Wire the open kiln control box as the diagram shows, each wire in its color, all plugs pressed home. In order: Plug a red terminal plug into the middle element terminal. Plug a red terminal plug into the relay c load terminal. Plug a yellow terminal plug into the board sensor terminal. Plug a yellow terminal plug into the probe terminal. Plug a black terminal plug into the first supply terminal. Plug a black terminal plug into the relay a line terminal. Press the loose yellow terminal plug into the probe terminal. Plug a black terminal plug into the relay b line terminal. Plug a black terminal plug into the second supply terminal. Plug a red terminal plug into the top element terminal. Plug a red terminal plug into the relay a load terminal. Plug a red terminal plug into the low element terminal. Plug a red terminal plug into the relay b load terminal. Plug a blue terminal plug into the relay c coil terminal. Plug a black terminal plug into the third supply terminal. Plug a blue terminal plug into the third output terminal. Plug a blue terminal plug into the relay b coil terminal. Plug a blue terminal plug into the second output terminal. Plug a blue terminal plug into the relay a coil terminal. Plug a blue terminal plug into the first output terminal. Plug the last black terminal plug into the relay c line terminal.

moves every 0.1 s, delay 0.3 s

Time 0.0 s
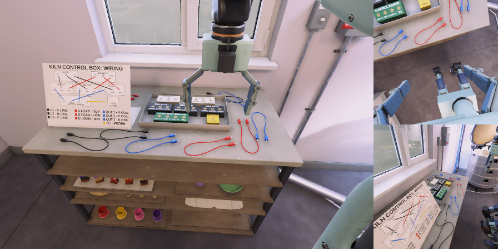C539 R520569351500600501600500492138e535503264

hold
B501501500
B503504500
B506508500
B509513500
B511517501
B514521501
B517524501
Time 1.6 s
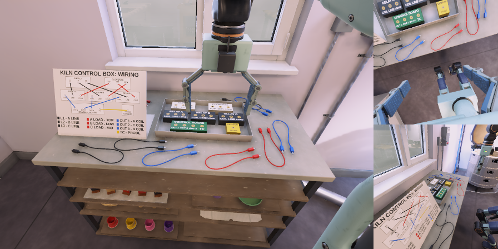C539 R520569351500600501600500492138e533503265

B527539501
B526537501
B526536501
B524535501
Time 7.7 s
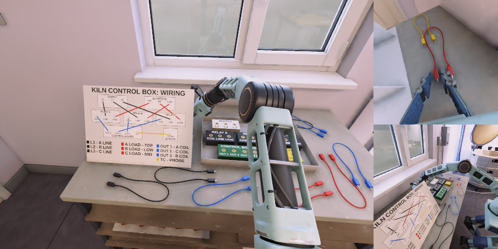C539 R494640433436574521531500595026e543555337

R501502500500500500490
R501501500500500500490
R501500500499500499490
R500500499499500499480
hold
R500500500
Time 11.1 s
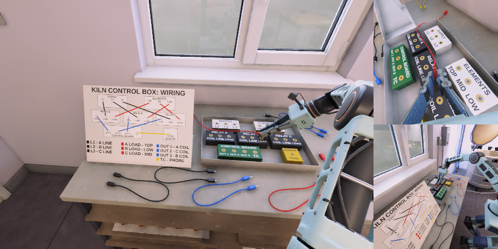C539 R585631401436574521530500595011e584549318

hold
hold
hold
hold
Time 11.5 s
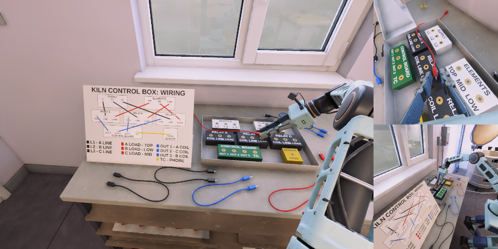C539 R585631401436574520529500596027e584549318

R499498500499500497500
R498494501498500491500
R496491501496499482500
R495492501494499473500
R493492501494498469500
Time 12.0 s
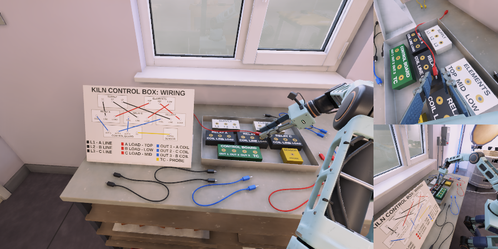C539 R585631401437575520530500596027e583549318

R493493501493497467500
R494495501492497467500
R493497502492498467500
R493498502492498467500
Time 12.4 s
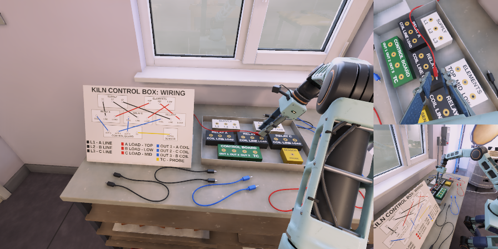C539 R583627401472595512526496596027e561534319

R493500502492497467500
R494502502492498467500
R494503502491498467500
R494502502491498470500e450529517
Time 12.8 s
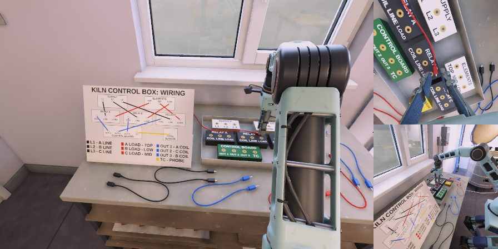C539 R579626402519598500521496598027e539532322

R495503502493499476500
R497502501496499485500
hold
hold
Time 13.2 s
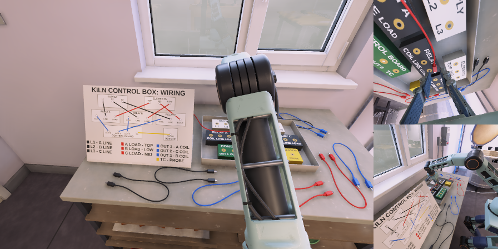C539 R577627403559580491517499599027e519543328

hold
R500501500
hold
hold
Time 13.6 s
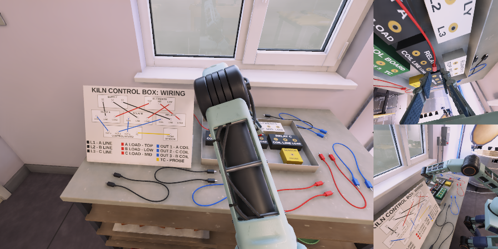C539 R576628403566574489516500599027e517545329

R500500500500501500500
R499499500500502499500
R499501500500502499500
R499504501500502500500
R500506500
R500508500500502500500
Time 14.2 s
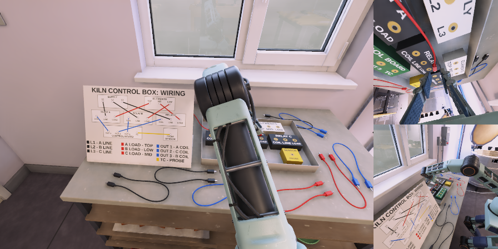C539 R576627403566574488518500598027e517546330

R499508500
R499507501
R500505500
R500504500
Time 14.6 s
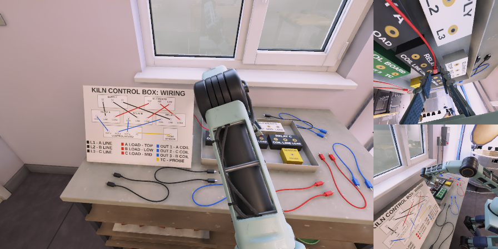C539 R576630403566574486520500598027e517548331

hold
R500502500
hold
hold
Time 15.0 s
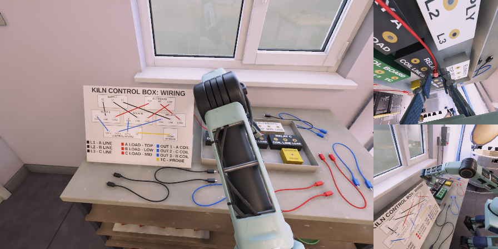C539 R576632403566574486521500598027e517549332

R500501500500500500473
hold
R500500500
hold
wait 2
